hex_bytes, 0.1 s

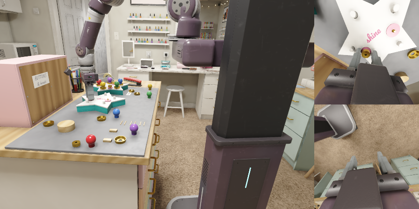R 511 170 1048, 0 100 0, 13 0 99, 63. L -329 284 870, 0 100 0, 51 0 -86, 34. Base. Camera 348, 1 35 94, 100 -2 0

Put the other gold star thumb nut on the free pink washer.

80080080080080080053D7D487979E8017FF6DBA24800800800
